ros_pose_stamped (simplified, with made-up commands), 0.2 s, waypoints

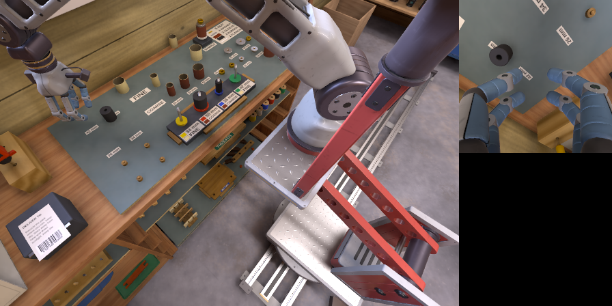R 832 437 957, 0 6 -100, -72 69 4, 32, tips 19 -24 146, 18 24 146, -18 23 146, -18 -23 146. Base. Camera 228 465 1444, 32 -38 -87, -75 -66 1
pose: {position: {x: 0.8316, y: 0.4373, z: 0.9573}, orientation: {x: -0.393, y: 0.919, z: 0.026, w: 0.013}}
gripper: {position: 0.0319}
thumb: {thumb_x: 0.0186, thumb_y: -0.0242, thumb_z: 0.1463}
index: {index_x: 0.0184, index_y: 0.0238, index_z: 0.1458}
middle: {middle_x: -0.0184, middle_y: 0.0234, middle_z: 0.1460}
ring: {ring_x: -0.0184, ring_y: -0.0235, ring_z: 0.1459}
base: {forward: 0.0000, left: 0.0000, turn_left: 0.000}

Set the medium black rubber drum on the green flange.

pose: {position: {x: 0.8622, y: 0.3791, z: 0.9222}, orientation: {x: -0.485, y: 0.875, z: 0.005, w: 0.003}}
gripper: {position: 0.0336}
thumb: {thumb_x: 0.0186, thumb_y: -0.0248, thumb_z: 0.1465}
index: {index_x: 0.0184, index_y: 0.0251, index_z: 0.1461}
middle: {middle_x: -0.0184, middle_y: 0.0246, middle_z: 0.1462}
ring: {ring_x: -0.0184, ring_y: -0.0250, ring_z: 0.1462}
